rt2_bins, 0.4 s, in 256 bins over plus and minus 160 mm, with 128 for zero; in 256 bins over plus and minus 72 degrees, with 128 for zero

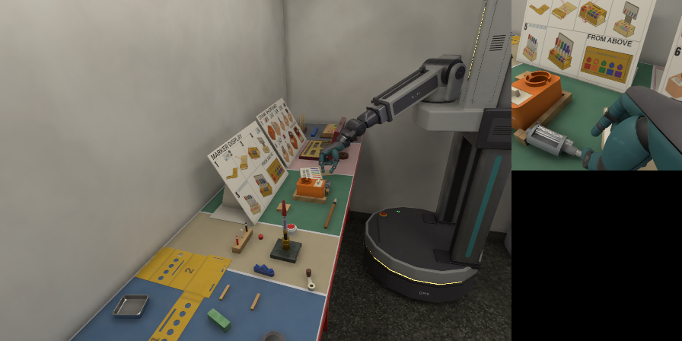R 515 426 852, -1 55 -83, 100 3 1, 5, tips 15 31 122, 16 64 122, 6 37 86, -9 32 78, -18 33 69. Base. Camera 412 1566 1413, 33 -84 -43, -94 -32 -9

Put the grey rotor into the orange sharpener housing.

0 126 127 122 128 128 130 242 128 128 128 128 128 128 128 128 128 128 128 128 128 128 129 128 128 128
